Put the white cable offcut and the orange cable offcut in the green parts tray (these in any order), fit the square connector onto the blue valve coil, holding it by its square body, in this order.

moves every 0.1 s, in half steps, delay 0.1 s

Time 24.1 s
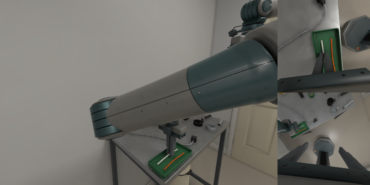C514 R609520380500600500600500505128e694443389 L537615386500600501563500423019e481533324

hold
hold
hold
L504460500
L511426505499498502505
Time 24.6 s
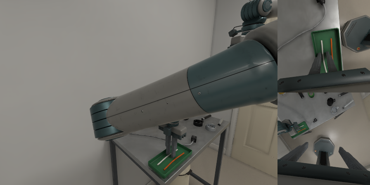C514 R610520380500600500600500505128e694443389 L537615386500600501563501423020e481533323

L532416522500494500500
L558436537499488502506
L584462554498484499500
L598480566497480501507
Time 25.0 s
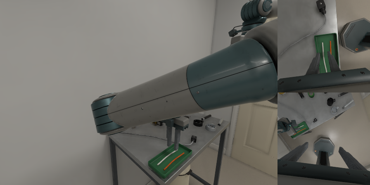C514 R609520380500600500600500505128e694443389 L541604389500600501566501424031e482531328

L605488571500478500500
L607492570500478500506
L607492570500478500500e593526594
L609492571499478502506
